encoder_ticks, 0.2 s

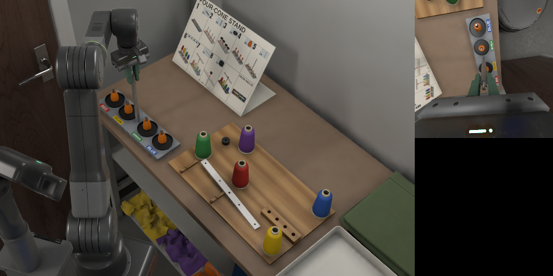R joints -17 35 68 0 77 144, 603 98 223, 0 0 -100, -80 60 0, 15. Torso joints 418. Base. Camera -595 -490 1469, 63 18 -76, 28 -96 1
1855,2450,2820,2048,2923,3682,15,418,0,0,2048

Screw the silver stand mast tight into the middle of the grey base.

1855,2450,2818,2048,2924,3876,10,418,0,0,2048
